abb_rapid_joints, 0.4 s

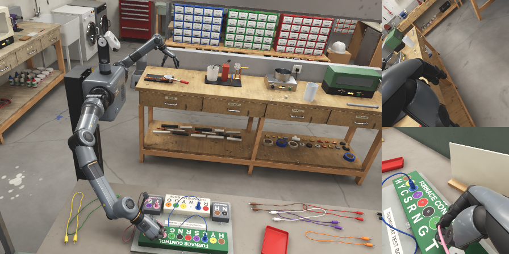R joints 7 86 -53 57 4 26 150, 498 -671 86, 41 51 -76, 65 -75 -16, 0, tips 17 35 125, 24 50 125, 6 44 69, -13 40 61. L joints -30 64 65 106 86 -92 -12, 330 639 358, 0 0 -100, -100 0 0, 96, tips 17 13 122, 29 -106 123, 6 -107 125, -18 -107 121. Torso joints 757. Base. Camera 611 -1538 1185, -3 85 -53, 99 8 8
T_ROB_R: MoveAbsJ [6.7,86.2,-52.8,57.4,4.4,26.3,150.2], vmax, fine, tool0;
T_ROB_R: g_MoveTo 0.0;
T_ROB_R: Set_thumb [17.0,34.7,124.6];
T_ROB_R: Set_index [23.7,49.8,124.7];
T_ROB_R: Set_middle [5.6,44.1,69.0];
T_ROB_R: Set_ring [-13.2,40.2,60.6];
T_ROB_L: MoveAbsJ [-30.1,64.4,65.3,106.4,86.2,-91.5,-12.4], vmax, fine, tool0;
T_ROB_L: g_MoveTo 96.0;
T_ROB_L: Set_thumb [16.8,12.6,122.0];
T_ROB_L: Set_index [29.1,-106.0,123.5];
T_ROB_L: Set_middle [5.6,-106.9,124.6];
T_ROB_L: Set_ring [-18.0,-107.0,121.0];
Set_torso [757.4];
Set_base [0.0,0.0,0.0];

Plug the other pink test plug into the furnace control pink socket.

T_ROB_R: MoveAbsJ [9.4,82.2,-55.3,52.4,3.3,27.4,149.5], vmax, fine, tool0;
T_ROB_R: g_MoveTo 0.6;
T_ROB_R: Set_thumb [18.5,52.7,119.1];
T_ROB_R: Set_index [22.8,36.1,119.1];
T_ROB_R: Set_middle [5.6,44.1,66.0];
T_ROB_R: Set_ring [-13.2,41.2,57.6];
T_ROB_L: MoveAbsJ [-30.0,64.8,65.1,107.1,86.1,-91.5,-11.5], vmax, fine, tool0;
Set_torso [756.5];
